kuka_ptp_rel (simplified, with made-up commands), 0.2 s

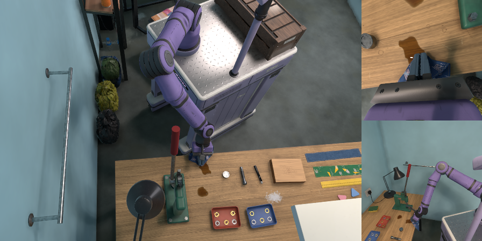R joints -36 66 39 112 -138 39 -61, 488 523 823, 28 50 -82, 87 -49 0, 2. Camera 914 768 2144, -31 -33 -89, -84 53 10

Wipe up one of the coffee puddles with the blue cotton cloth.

PTP_REL {A1 0.30, A2 -0.02, A3 -0.36, A4 -1.05, A5 0.30, A6 -1.18, A7 -0.85}
GRIP(5.2)
